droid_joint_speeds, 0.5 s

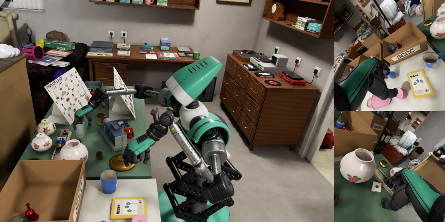R joints 93 57 -66 96 66 -63 31, 664 -235 887, 10 8 -99, 98 16 11, 37, tips 15 11 124, 15 83 125, 6 43 74, -10 40 66, -21 39 60. L joints 79 70 -18 118 78 -106 35, 479 325 1045, 0 -1 -100, -100 -1 0, 37, tips 15 -11 124, 15 -83 126, 6 -43 74, -10 -40 66, -21 -39 60. Torso joints 127. Base. Camera 674 1111 1701, -32 -83 -46, -94 32 8

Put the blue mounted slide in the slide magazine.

[0.03, -0.52, -0.09, -0.80, -0.43, 0.02, 0.20, 0.61, 0.000, 0.000, 0.000, 0.000, 0.000, 0.000, 0.000, 0.000, 0.000, 0.000, 0.000, 0.000, 0.000, 0.000, 0.000, 0.00, 0.00, 0.00, 0.00, 0.00, 0.00, 0.00, 0.61, 0.000, 0.000, 0.000, 0.000, 0.000, 0.000, 0.000, 0.000, 0.000, 0.000, 0.000, 0.000, 0.000, 0.000, 0.000, 0.000, 0.000, 0.000, 0.000]
